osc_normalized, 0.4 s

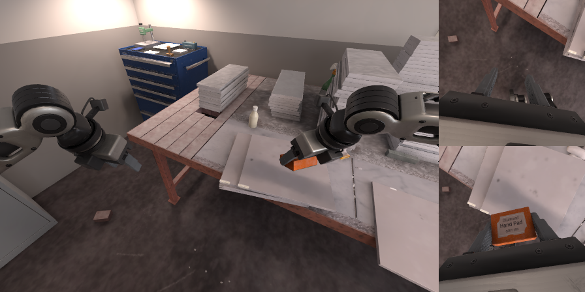R 433 -228 1001, 41 11 -91, 26 -97 0, 73. L 426 229 1001, 33 -9 -94, -26 -97 0, 55. Base. Head -2 42. Camera 124 -3 1324, 75 -3 -66, -4 -100 0

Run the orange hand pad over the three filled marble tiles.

[0.000, 0.000, 0.000, 0.000, 0.000, 0.000, -0.29, 0.000, 0.000, 0.000, 0.000, 0.000, 0.000, -0.01, -0.005, 0.000, -0.002, 0.000, 0.000]
